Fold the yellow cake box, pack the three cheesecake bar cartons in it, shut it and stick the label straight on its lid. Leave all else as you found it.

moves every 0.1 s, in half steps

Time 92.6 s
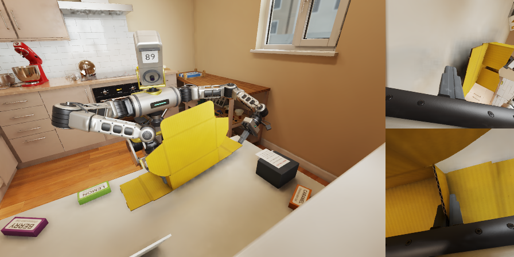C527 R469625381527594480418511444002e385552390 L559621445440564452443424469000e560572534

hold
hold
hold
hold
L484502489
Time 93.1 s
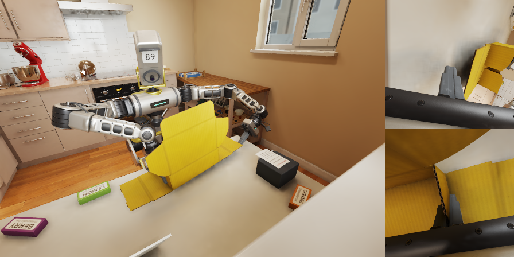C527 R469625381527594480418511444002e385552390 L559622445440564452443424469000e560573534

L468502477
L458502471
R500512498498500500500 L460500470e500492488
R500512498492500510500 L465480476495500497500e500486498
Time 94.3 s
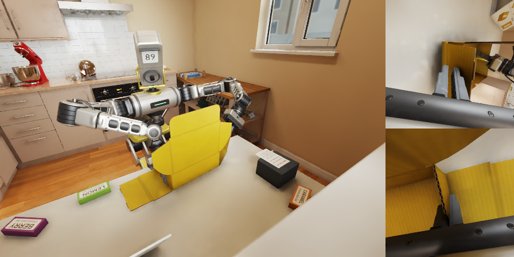C527 R469625381518595474417500444002e391549390 L533601427451567444432431476008e559562530

L451486466492500491524
L456496467492498491500
L456504467494498491535
L458512471497500492500
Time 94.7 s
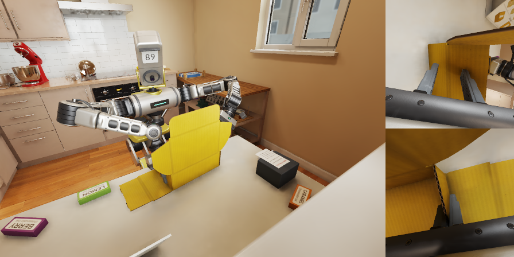C527 R469625381518595474417501444002e391549390 L523600420456567441428434479043e558559524

L465518476501498494505
L472526481505496493500
L474532482510496488504e487466462
L479538485517492479500e477446449
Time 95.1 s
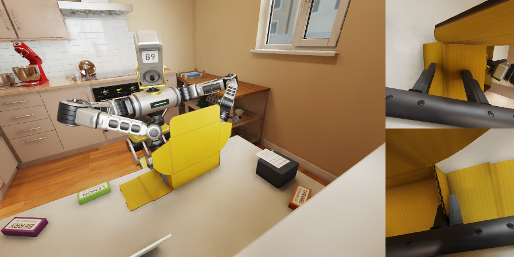C527 R469625381518595474417500444002e391549390 L517605416463573443424441474052e557554517

L486540490523488468494e465432441
L493540495526484463500
L502542498526484463490
L506542501526484463500
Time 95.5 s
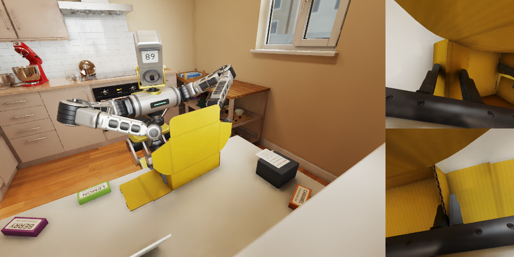C527 R469625381518595474417500444002e391549390 L516612415490588454416468457038e548540505

L505550503526484465497
L504552501526484465500e451486428
L504548501525486467496e455502429
L509528503521486470500
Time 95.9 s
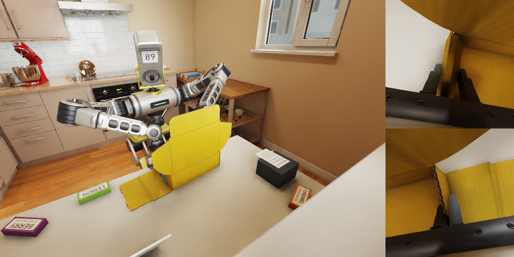C527 R469625381518595474417500444002e391549390 L516622416517594470417497445032e537536490

L511512506519488472489
L513502506513492481500
L511506506508496490490
L511506506505498495490
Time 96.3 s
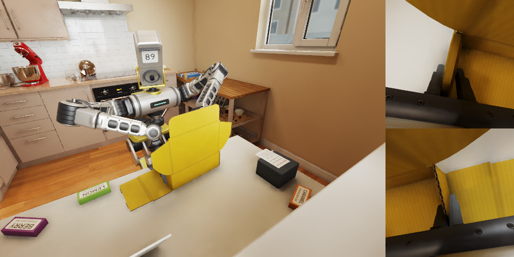C527 R469625381519595474417501444002e391549390 L517621416524594474419504441022e533534486

L509504506504500497490
L509502505500502502490
L507502503499504504492
L507500503500504502494
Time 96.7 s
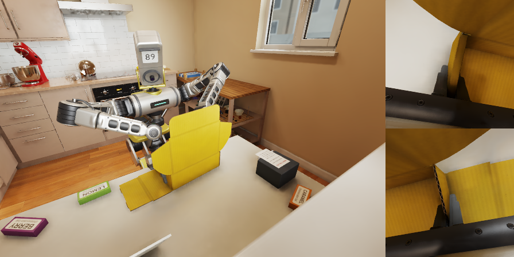C527 R469625381518595474417500444002e391549390 L518622417520594472418500443009e536535489

R500512498 L502500502502502500495
L502498502502502500495
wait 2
L502512500500502500507
L502522500e511520496
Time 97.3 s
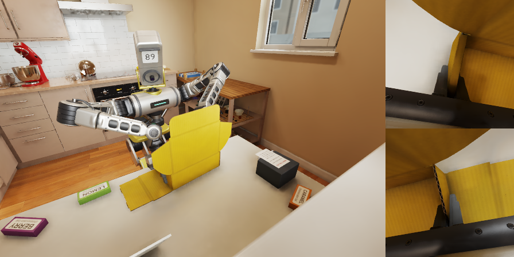C527 R469625381518595474417500444002e391549390 L519622417520594472418500443009e536535489

L502528500500500502507e515526495
L502534502502500502500e513528494
L500534502e509524492
L502536500
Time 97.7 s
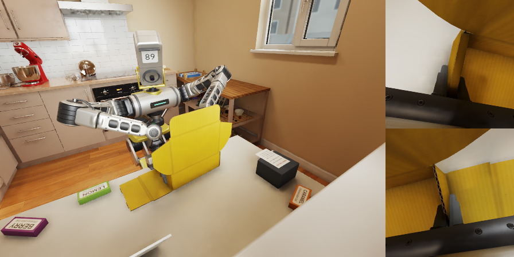C527 R469625381518595474417500444002e391549390 L518624417519594473418500442010e538539488

L502534500
L502530500
L502518500
L502508500
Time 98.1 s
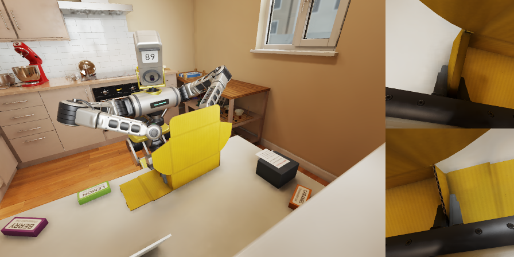C527 R469625381518595474417500444002e391549390 L518624417519595474418500442009e538539488

L502504500
hold
hold
L502504498498502498490
R499512496498500498512
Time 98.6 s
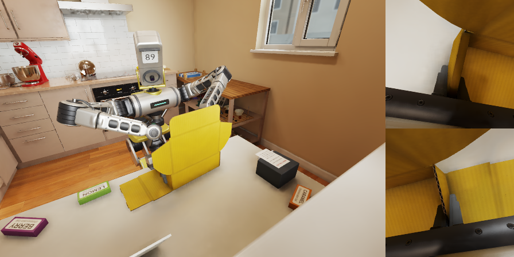C527 R469625381518595474417500444002e391549390 L518624417519595474418500442009e538539489

hold
hold
hold
R496502503
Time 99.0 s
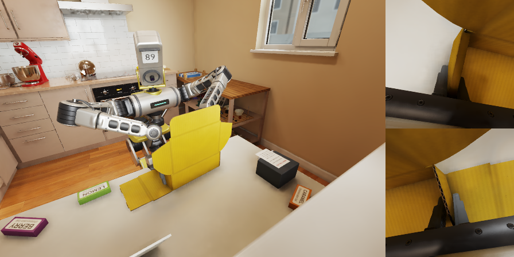C527 R469625381518595474418500443014e391549390 L518624417519595473418500442009e538539489

R488464512
R481422522498498498500e464464516
R480416516501490494500
R482442503506478489496
